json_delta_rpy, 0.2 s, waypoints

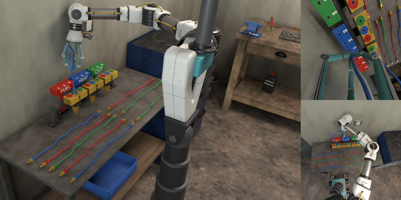R 696 -174 218, -2 19 -98, -49 85 18, 7, tips 0 -8 197, 10 6 198, -9 6 198. Base. Camera -290 876 929, 38 -76 -53, -87 -49 8

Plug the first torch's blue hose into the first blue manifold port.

{"arm": {"position": {"x": 0.1, "y": 0.0, "z": -0.8}, "rotation": {"roll": -0.1, "pitch": -0.2, "yaw": -0.1}, "grip": 0.16, "thumb": {"thumb_x": 0.0, "thumb_y": 22.4, "thumb_z": -9.2}, "index": {"index_x": -30.2, "index_y": -17.9, "index_z": -16.0}, "middle": {"middle_x": 29.2, "middle_y": -17.9, "middle_z": -16.1}}, "base": {"forward": 0.0, "left": 0.1, "turn_left": 0.0}}
